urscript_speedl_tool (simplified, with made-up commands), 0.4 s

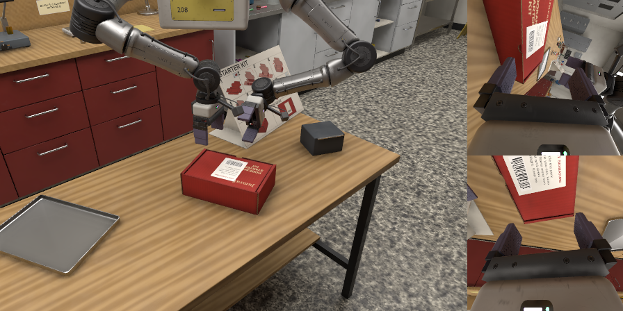R -72 545 993, 0 100 -1, -39 -1 -92, 94. L 40 585 1092, -36 37 -85, -15 -93 -34, 94. Base. Camera 740, 0 53 85, 100 0 0

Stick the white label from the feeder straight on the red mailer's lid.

right: speedl(in_tool([-0.008, -0.001, -0.009, 0.00, 0.00, 0.00]), a=5)
right: rq_move(0)
left: speedl(in_tool([0.000, 0.000, 0.000, 0.00, 0.00, 0.00]), a=5)
left: rq_move(0)
set_base([0.000, 0.000, 0.000])
